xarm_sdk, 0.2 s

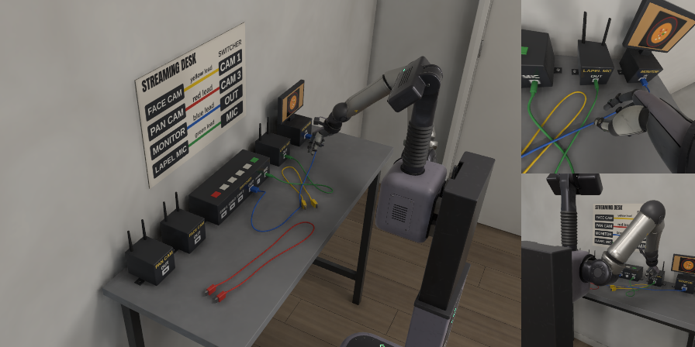R 471 -238 98, 7 45 -89, 70 -66 -27, 4, tips 18 34 104, 17 68 105, 4 34 54, -8 32 49. Base. Camera -241 1347 1164, 42 -71 -56, -86 -51 0
arm.set_servo_cartesian([471.4, -238.3, 98.2, -162.9, -21.2, 40.6])
arm.set_gripper_position(42)
arm.move_thumb(17.6, 34.0, 104.5)
arm.move_index(17.4, 67.7, 105.2)
arm.move_middle(4.3, 33.5, 53.9)
arm.move_ring(-8.1, 31.9, 49.2)
base.move(0.0, 0.0, 0.0)

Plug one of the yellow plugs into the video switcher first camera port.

arm.set_servo_cartesian([457.9, -214.0, 96.3, -169.8, -21.6, 59.2])
arm.set_gripper_position(37)
arm.move_thumb(17.8, 33.5, 104.0)
arm.move_index(17.4, 67.1, 105.1)
arm.move_ring(-8.2, 32.2, 49.2)
base.move(-0.1, -0.2, 0.0)
